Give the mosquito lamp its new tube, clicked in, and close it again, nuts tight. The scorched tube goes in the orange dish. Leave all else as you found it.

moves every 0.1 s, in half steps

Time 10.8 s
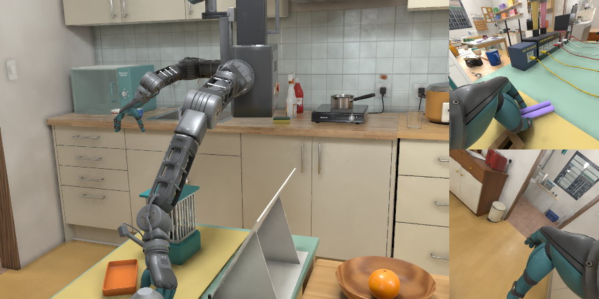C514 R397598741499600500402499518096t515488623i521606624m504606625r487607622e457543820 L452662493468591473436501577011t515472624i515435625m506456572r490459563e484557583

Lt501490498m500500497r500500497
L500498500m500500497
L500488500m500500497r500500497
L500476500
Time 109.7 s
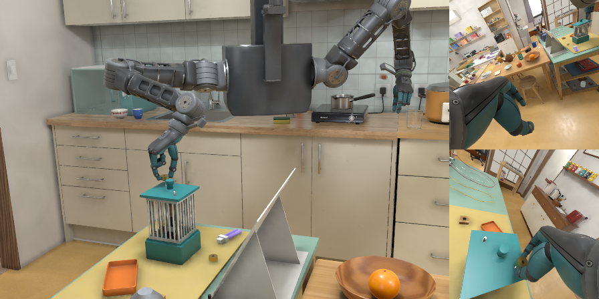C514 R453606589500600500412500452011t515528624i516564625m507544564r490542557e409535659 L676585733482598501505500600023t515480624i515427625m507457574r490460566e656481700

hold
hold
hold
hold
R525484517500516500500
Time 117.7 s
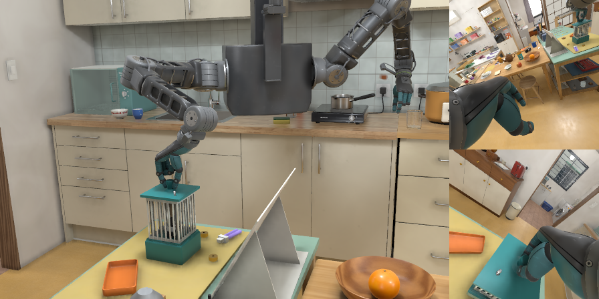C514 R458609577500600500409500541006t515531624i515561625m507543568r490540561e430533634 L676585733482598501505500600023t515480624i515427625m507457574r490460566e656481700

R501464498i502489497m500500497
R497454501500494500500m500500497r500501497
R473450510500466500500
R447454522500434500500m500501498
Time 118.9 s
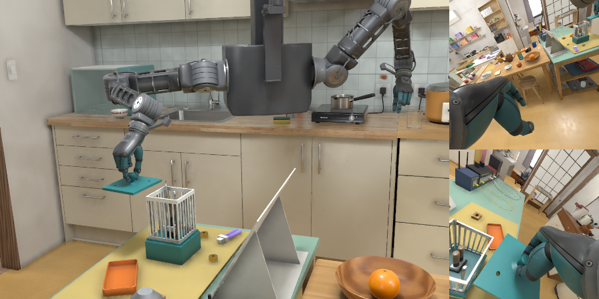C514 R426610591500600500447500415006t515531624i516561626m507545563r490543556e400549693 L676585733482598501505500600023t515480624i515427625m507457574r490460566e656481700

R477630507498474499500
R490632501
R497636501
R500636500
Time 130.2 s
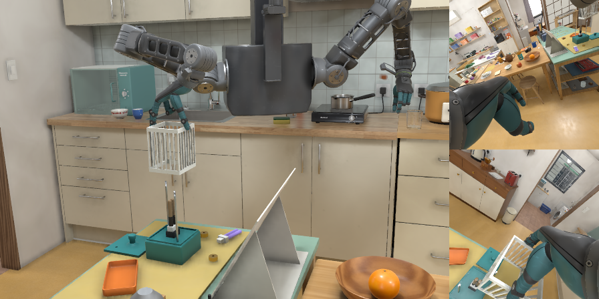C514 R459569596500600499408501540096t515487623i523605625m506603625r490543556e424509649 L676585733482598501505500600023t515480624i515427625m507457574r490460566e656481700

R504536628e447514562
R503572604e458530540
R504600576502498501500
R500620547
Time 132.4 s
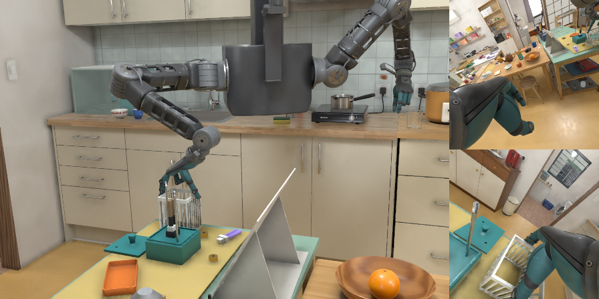C514 R459632617500600499408500539096t513477619i525609623m507611624r490543556e417540646 L676585733482598501505500600023t515480624i515427625m507457574r490460566e656481700

Rt500502501i502503499m500506498
Rt500503501i500503499m500505499
Ri499503499
Ri497503499m499502500
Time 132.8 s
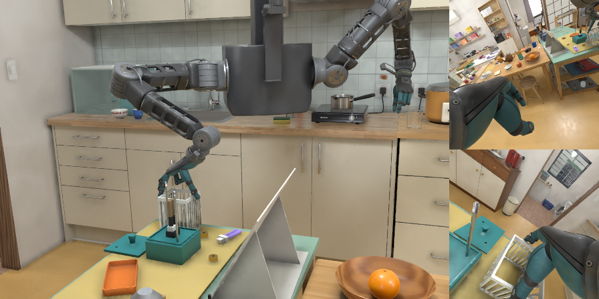C514 R459632617500600499408500539096t513480619i526612622m507619622r490543556e417540646 L676585733482598501505500600023t515480624i515427625m507457574r490460566e656481700

Rm498502500
Ri498503499m498502500
Rt501500500m498502500
Ri499503499m499502500
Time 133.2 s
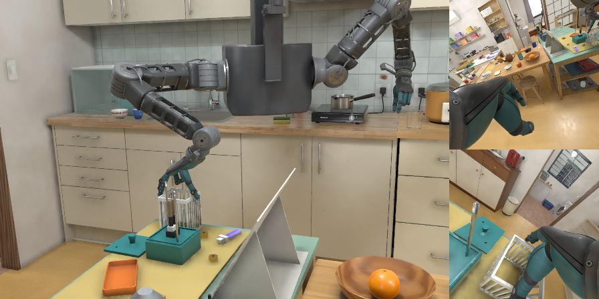C514 R459632617500600499408500539096t513480620i523614621m505621622r490543556e417540646 L676585733482598501505500600023t515480624i515427625m507457574r490460566e656481700

R500494500i500503498m499502499
R500468500
R500444500m500501500
R500444500
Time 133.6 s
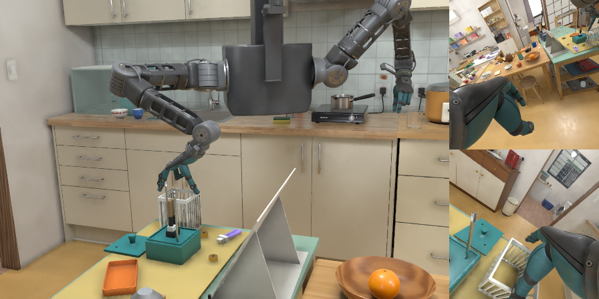C514 R459626617500600499408501539096t513480620i523614621m504623621r490543556e416538648 L676585733482598501505500600023t515480624i515427625m507457574r490460566e656481700

R500460500i500503498
R500480500i500503499
hold
hold
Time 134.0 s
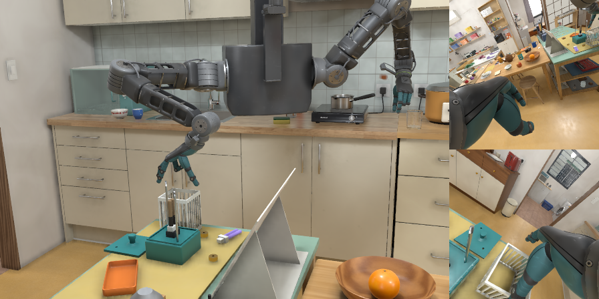C514 R459621617500600499408501539096t514480620i523615620m504623622r490543556e415537650 L676585733482598501505500600023t515480624i515427625m507457574r490460566e656481700

Ri500502499
Ri498500500m500492502
Rt501503502i496495502m500462502r500500502
Rt501506503i494491504m501430479r500498505
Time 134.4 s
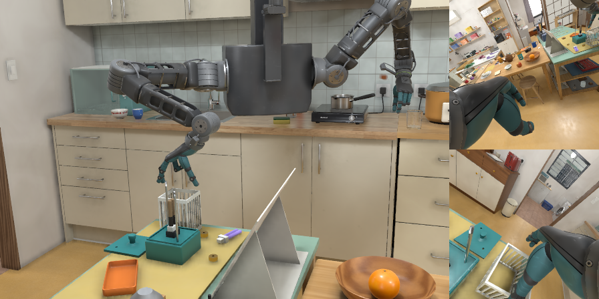C514 R459621617500600499408501539096t514482621i520613621m504597625r490543557e415537650 L676585733482598501505500600023t515480624i515427625m507457574r490460566e656481700

Rt501507503i494491504m502434460r500498508
Rm502463452r500498508
hold
Rm501498489
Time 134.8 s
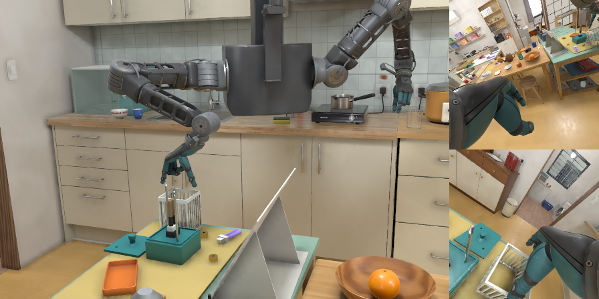C514 R459621617500600499408500539072t515488623i515604624m506544575r490540565e415537650 L676585733482598501505500600023t515480624i515427625m507457574r490460566e656481700

Rm500499498
B500500501
B498498507
B496494520
B494488535
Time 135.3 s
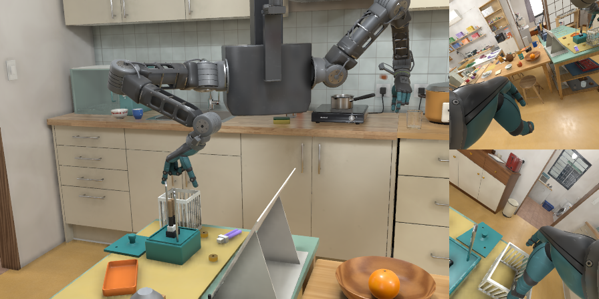C514 R461621616500600499407501537071t515488623i515604624m506543575r490540566e415537648 L675585736482598500503500600023t515480624i515427625m507457574r490460566e656481703

B492484549
B489480560
B487478568
B484477574
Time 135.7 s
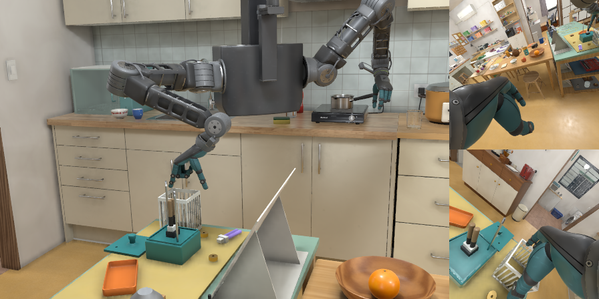C514 R469621607500600499402500521071t515488623i515604624m506543575r490540566e419537631 L661585761482598497487500599023t515480624i515427625m507457574r490460566e647481725

B482477577
B481478577
B481480574
B482483567
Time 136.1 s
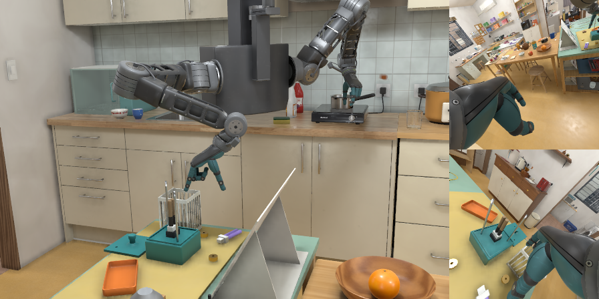C514 R484621600500600500400500500071t515488623i515604624m506543575r490540566e430537613 L637585792483598493466501594023t515480624i515427625m507457574r490460566e632481754

B484486558
B487490546
B490493533
B494496518
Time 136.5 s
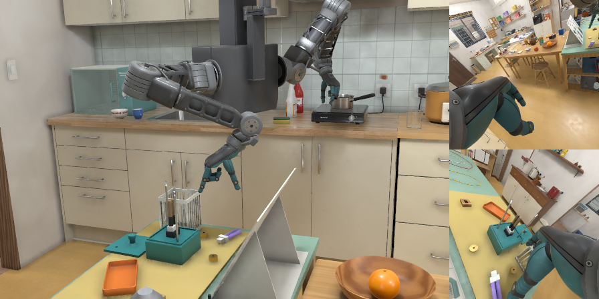C514 R494621599500600500401500486071t515488623i515604624m506543575r490540566e439537603 L619585810485598491453501588023t515480624i515427625m507457574r490460566e619481772

hold
hold
hold
hold
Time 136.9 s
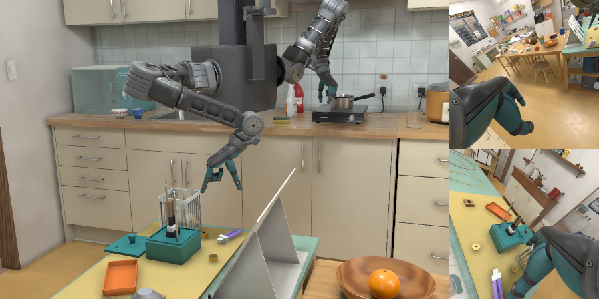C514 R495621599501600499401500484071t515488623i515604624m506543575r490540566e439537603 L618585811485598491452500588023t515480624i515427625m507457574r490460566e618481773

hold
hold
hold
R459484476500468500500t500511501i500488501
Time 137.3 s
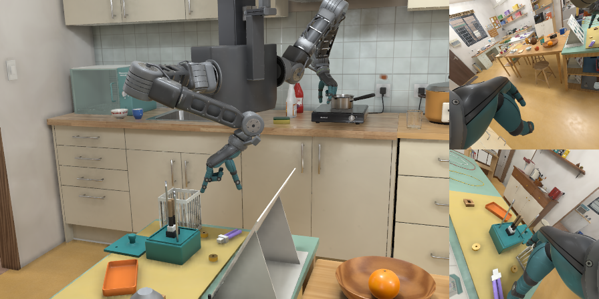C514 R494621598501600499402501483070t515488623i515604624m506543575r490540566e439537603 L618585811485598491452500588023t515480624i515427625m507457574r490460566e618481773

R418466449500436500500
R398460444502424501500t500514501i500487501
R407464449500426500500t500512500i500489500
R414466449501428498500t500513500i500488500e371562644
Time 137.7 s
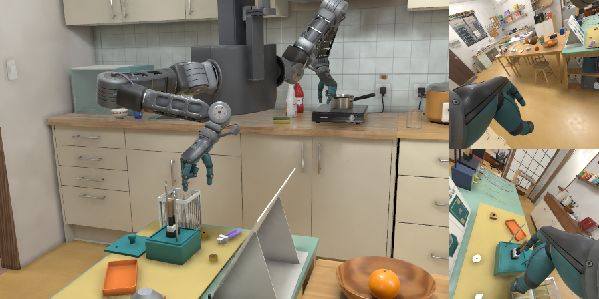C514 R476613587501600501423502436044t515506624i515586626m506543575r490540566e412545622 L618585811485598491452500588023t515480624i515427625m507457574r490460566e618481773

R407462445500426500500t500512500i500490500e390540658
R404460446496430502500t500511500i500489500e417524653
R428468460495446501500t500510500i500495500
R459482476497468501500t500502500i500495500
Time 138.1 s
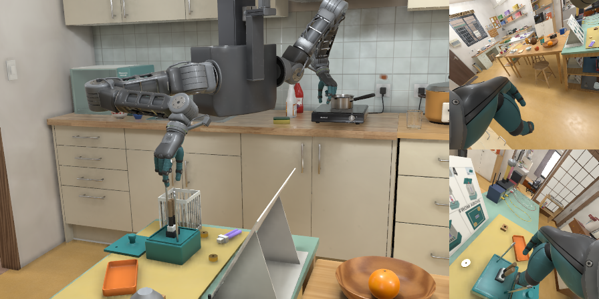C514 R459606578500600500457500410025t515519624i515575626m506543575r490540566e395551650 L618585812485598491452500588023t515480624i515427625m507457574r490460566e618481773

R482492487497486501500t500502500
R494496494498496499500t500499500i500497500
Rt500506499i500493499m500500498r500500499
R500500500500500500500t500501500i500498500m500501500r500500501
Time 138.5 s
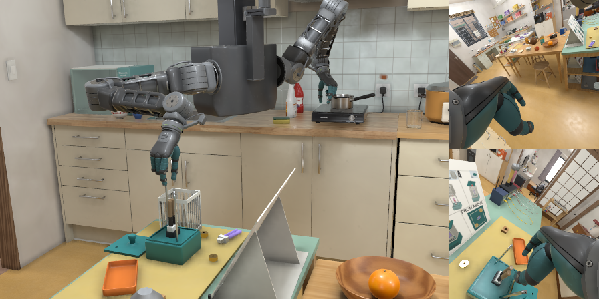C514 R458605577500600500460500408021t515521624i515570625m506543574r490540565e394552654 L618585811485598491452500588023t515480624i515427625m507457574r490460566e618481773

Rt500502500i499501500
Rm500500501r500500501
Ri500501500
hold
R502512501
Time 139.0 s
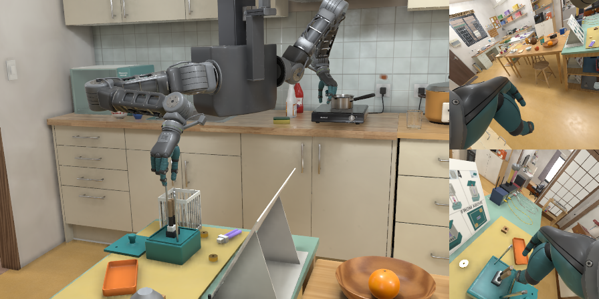C514 R458606577500600500460500408021t515521624i515572626m506543574r490540566e394552654 L618585811485598491452500588023t515480624i515427625m507457574r490460566e618481773

R503544499
R503570499501502498500e506502485
R502576501
R502562501
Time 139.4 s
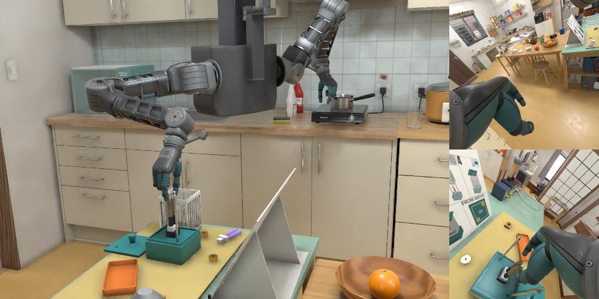C514 R458619577500600500459501409021t515521624i515572626m506543574r490540566e394551651 L618585811485598491452500588023t515480624i515427625m507457574r490460566e618481773

R499542502
R500520500
R500508500
hold
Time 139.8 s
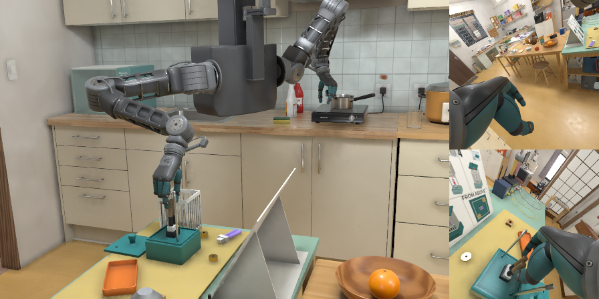C514 R458623577501600500459500409021t515521624i515572626m506543574r490540566e395550649 L618585811485598491452500588023t515480624i515427625m507457574r490460566e618481773

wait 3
R500500500499498502500t500505500i500494500
R500502500
Rt500505500i500494500
Rt500504500i500494500
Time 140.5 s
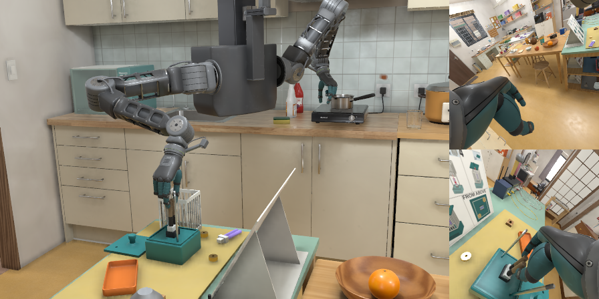C514 R458623577500600500460500408014t515526624i515567626m506543574r490540566e395550649 L618585811485598491452500588023t515480624i515427625m507457574r490460566e618481773

Rt500504500i500494500
Rt500502500i500496499
Rt501510497i501489496m500500498r500500498
Rt502518494i503482493m500500497r500500497
R500500500t502520494i503480493m500500497r500500497
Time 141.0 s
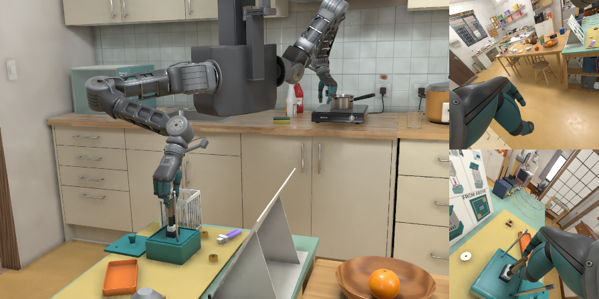C514 R458623577500600500460500408011t515528624i515564625m506543573r490540565e395550649 L618585811485598491452500588023t515480624i515427625m507457574r490460566e618481773

Ri503480493m500500497r500500497
Ri503480493m500500497r500500497
R500496500m500500497r500500497
R500494500m500500497r500500497
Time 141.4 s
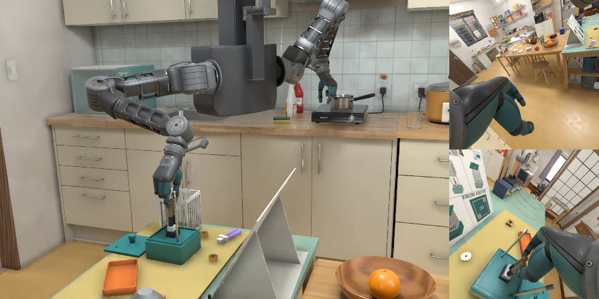C514 R458623577500600500460500408011t515528624i515564625m506544569r490540561e395550649 L618585811485598491452500588023t515480624i515427625m507457574r490460566e618481773

R500492500
R500488500m500500497r500501497
R498486499
R499486497m500500497r500501498
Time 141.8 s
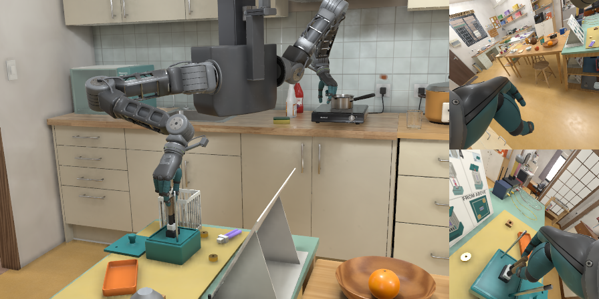C514 R458622577500600500460500408011t515528624i515564625m506544566r490541558e395550650 L618585811485598491452500588023t515480624i515427625m507457574r490460566e618481773

R500492500
R502494501m500501498r500501499
hold
hold
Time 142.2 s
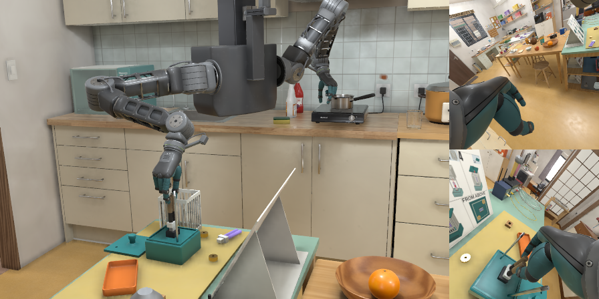C514 R458620577500600500460500408011t515528624i515564625m507545563r490542556e395550650 L618585811485598491452500588023t515480624i515427625m507457574r490460566e618481773

hold
R485468486500492500500t501516495i503484495r499501499e493508524
R463442471500482500500t500513496i502486496e487508546
R432464450500470500500t500511497i502488497e484508558
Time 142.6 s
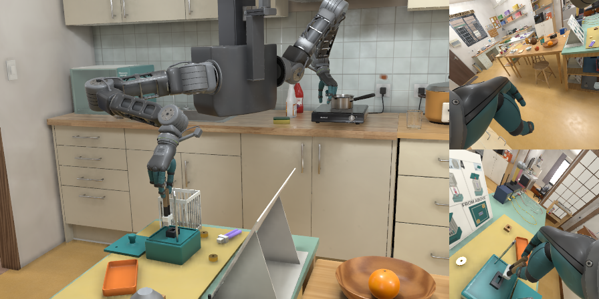C514 R454613573500600500468500405012t515528624i515564625m507545563r489543555e393551654 L618585811485598491452500588023t515480624i515427625m507457574r490460566e618481773

R409510434501458498500t500510497i501489497e488498548
R398536425501452498500t501509498i502490497e493492528
R396540424500452500500e497492510
R403542429498456499500t500508498i501491498e502490489
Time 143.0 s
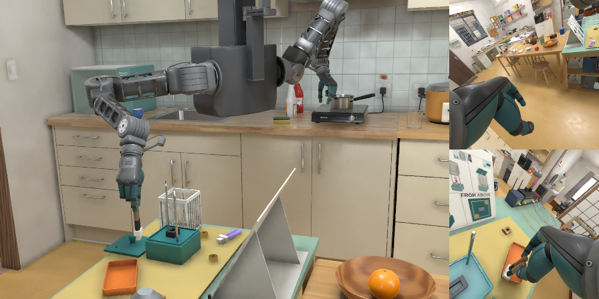C514 R433620558500600501500501400012t515527624i516564625m507545563r489543555e392550661 L618585811485598491452500588023t515480624i515427625m507457574r490460566e618481773

R416546438498462499500i501492498e507486469
R447548464498476499500t501508498r500500501e506496474
R479542485
R498528499i501492498
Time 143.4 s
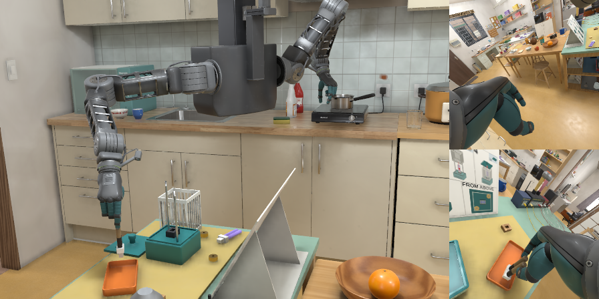C514 R424629552500600501515501401012t514527624i516564626m507545563r489543556e393549656 L618585811485598491452500588023t515480624i515427625m507457574r490460566e618481773

R500512500499500502500m500500501
hold
hold
Rr501499501
hold
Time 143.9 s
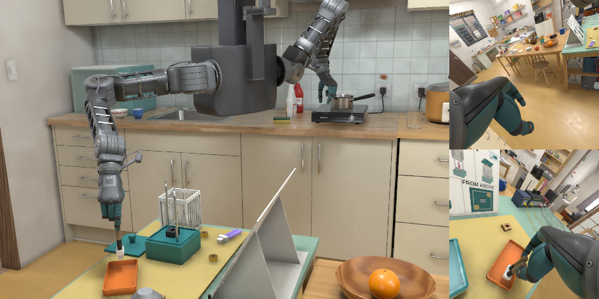C514 R424629552500600500515500401012t515527624i516564626m507545564r489543556e393549655 L618585811485598491452500588023t515480624i515427625m507457574r490460566e618481773

hold
R501518498500502500500t501506499i501493499
R504536498i500494499m500500501r500500501
R505546499501502498500t501505499m500500502
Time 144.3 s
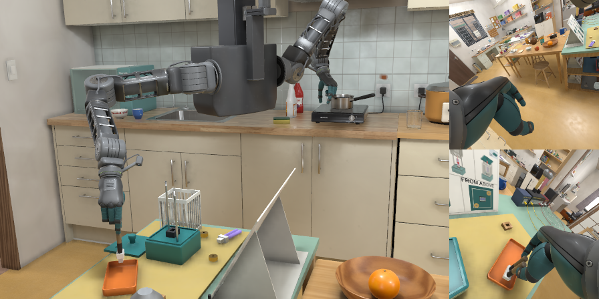C514 R424633552500600500514500401012t515527624i515565626m507545564r490542557e393549653 L618585811485598491452500588023t515480624i515427625m507457574r490460566e618481773

R503542499501502498500i500494498e508492475
R501530498m500500502r500499501e507486476
R500516500t500505499i501495498e505490484
R499510502i501496499r500499502e501504498
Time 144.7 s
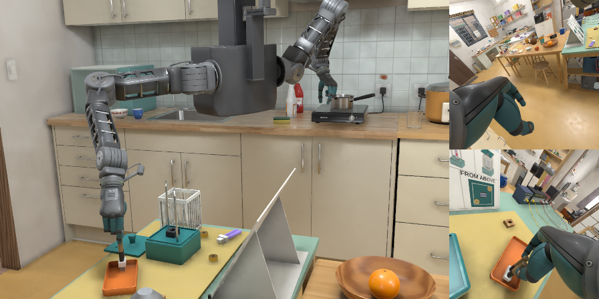C514 R425639551501600501513501401012t515527624i515564625m507544566r490542559e395547649 L618585811485598491452500588023t515480624i515427625m507457574r490460566e618481773

R501508503m500500501e501504498
hold
hold
Rm500500501
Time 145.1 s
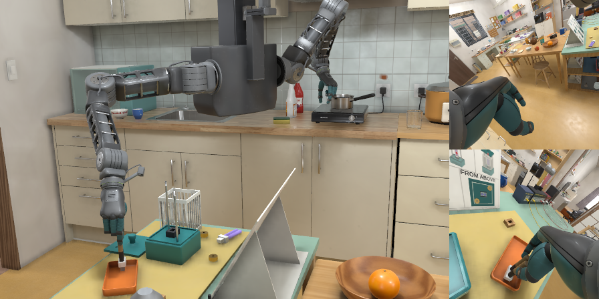C514 R425640551501600501513501401012t515527624i516564625m507544567r490541560e395548649 L618585811485598491452500588023t515480624i515427625m507457574r490460566e618481773

hold
Rt500503499i500497499
R499502502t500501500i500499500
Rt500499500i500501500m500500499
Rt500497500i500503500
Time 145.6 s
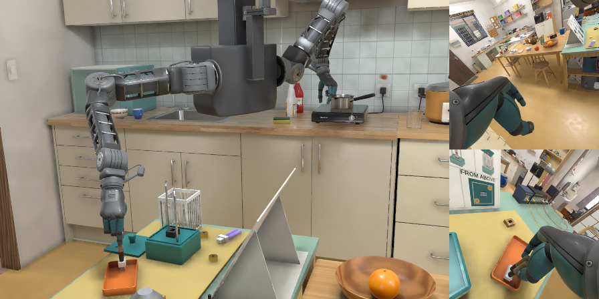C514 R425640551501600501513501401013t515526624i515565625m507544567r490541560e395548649 L618585811485598491452500588023t515480624i515427625m507457574r490460566e618481773

R499500502t500495500i500505500
Rt500494500i500507500m500500502r500499503
R500498500500506500500t501497500m500501504r500499504
R499500502500530500500m500500506r500499504e498522511
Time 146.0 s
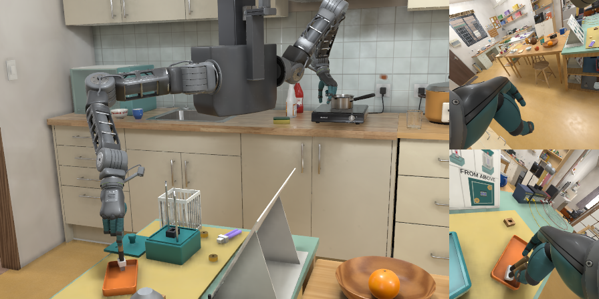C514 R425640551500600501512501401022t515521624i515572625m507544569r490540563e395548649 L618585811485598491452500588023t515480624i515427625m507457574r490460566e618481773

R501500503500556500500r500500503
R502498501499572502500m499499503
R501498498499582502500e515492460
R501496498499586502500m500500501r500500501e523472437
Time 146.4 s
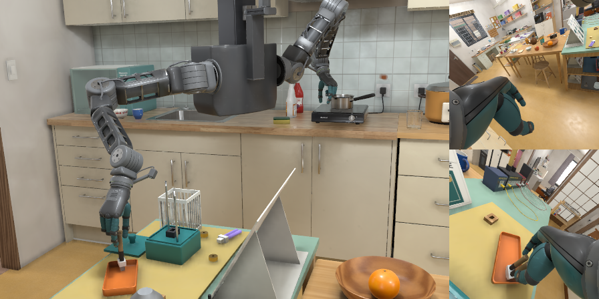C514 R425640552501600500465501406022t515521624i516573625m506544573r490540565e396551648 L618585811485598491452500588023t515480624i515427625m507457574r490460566e618481773

R503498499501588503500
R503498502502588501500
R503498502502588501500
R503498502501588503500
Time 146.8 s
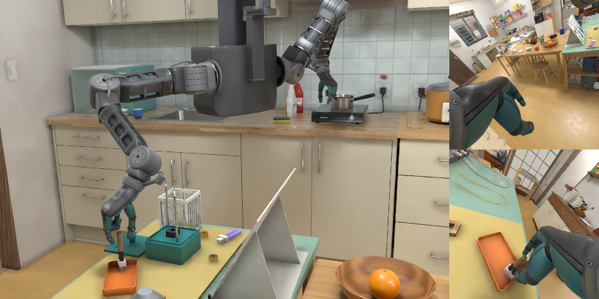C514 R425639552501600500417501444022t515521624i516573625m506544574r490540566e402548634 L618585811485598491452500588023t515480624i515427625m507457574r490460566e618481773

R503498502501586503500
R503498502502566501500
hold
R499500502502508501500
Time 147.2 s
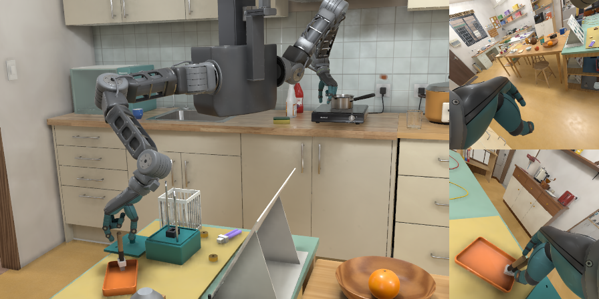C514 R425638552500600500401500485022t515521624i516573625m506544574r490540566e410547624 L618585811485598491452500588023t515480624i515427625m507457574r490460566e618481773

hold
hold
hold
R496500502501500498500t500504500i500496500
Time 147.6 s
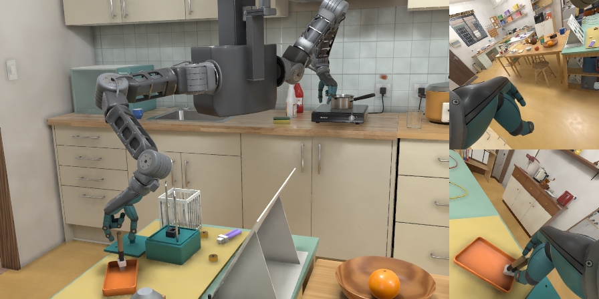C514 R425638552500600500401500485022t515521624i516573625m506544574r490540566e410547624 L618585811485598491452500588023t515480624i515427625m507457574r490460566e618481773

R492498502
R493496500t499504500i499496500
Rt499503500i499496500
R500500500t500503500i500495500
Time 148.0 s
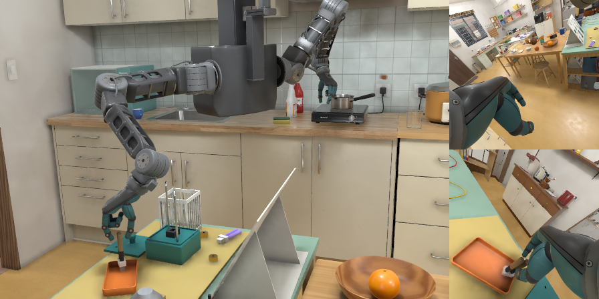C514 R424638552500600500401500485016t515526624i515569625m507544574r490540566e409547625 L618585811485598491452500588023t515480624i515427625m507457574r490460566e618481773

Rt500503500i500495500
Rt500503500i500495500
Rt500503500i500495500
Rt500504500i501495500
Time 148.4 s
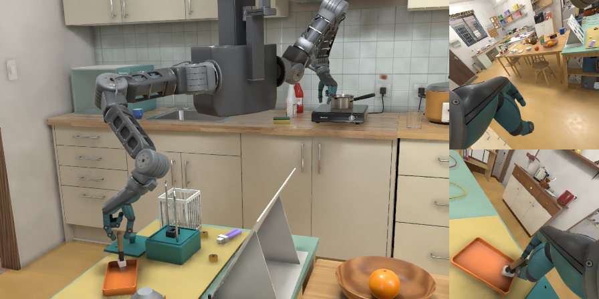C514 R424638552500600500401500485009t515529624i515562626m507544574r490540566e409547625 L618585811485598491452500588023t515480624i515427625m507457574r490460566e618481773

Rt500499500i501495500
Ri501495500
Rt500497500i500495500
Ri500495500
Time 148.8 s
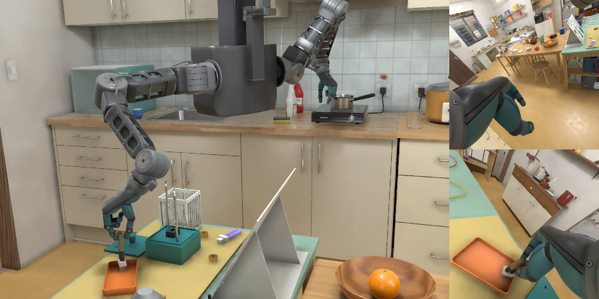C514 R424638552500600500401500485007t515528624i516556626m507544574r490540566e409547625 L618585811485598491452500588023t515480624i515427625m507457574r490460566e618481773

Ri500495500
Rt500505500i500496499r500500499
Rt500508499i501494498m500500497r500500497
Rt500506500i500498499m500500501r499500500
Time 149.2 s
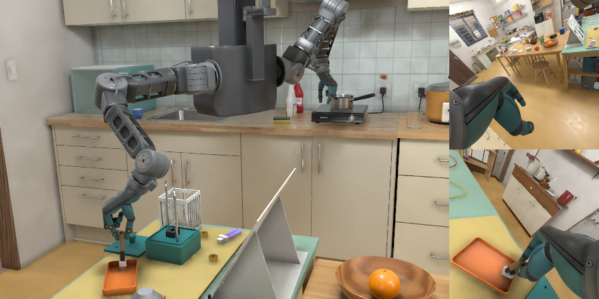C514 R424638552500600500401500485002t515531624i517552625m507544573r490540565e409547625 L618585811485598491452500588023t515480624i515427625m507457574r490460566e618481773

Rt500502499i500497499m500500501r500500501
Rt501504499i501493498m500500499r500500499
Rm500500497r500500497
R500500496t501505499m500500497
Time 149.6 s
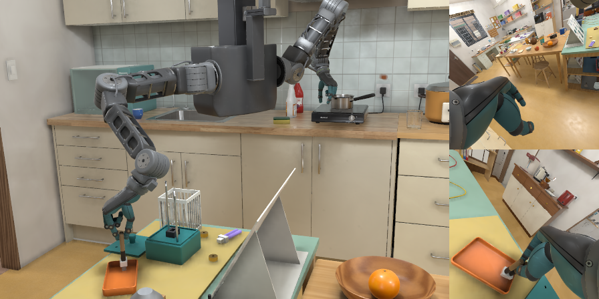C514 R424638552500600500401500485002t515531624i517551625m507544572r490540564e409547625 L618585811485598491452500588023t515480624i515427625m507457574r490460566e618481773

R504502474t500506499m500500497r500500497
R506506450m500500497
R510512436m500500497r500501498
R511520439
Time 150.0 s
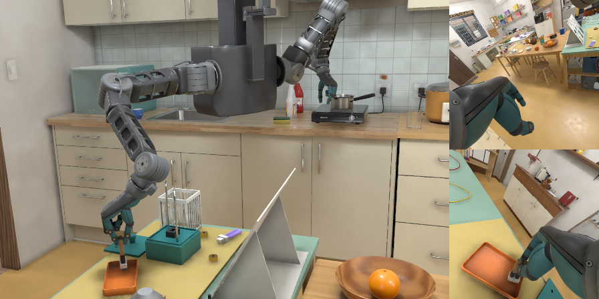C514 R425639544500600501401501486001t515531624i517551625m507544568r490540561e415547619 L618585811485598491452500588023t515480624i515427625m507457574r490460566e618481773

R510528443
R508534447m500500498r500501498
R508542451
R508548456
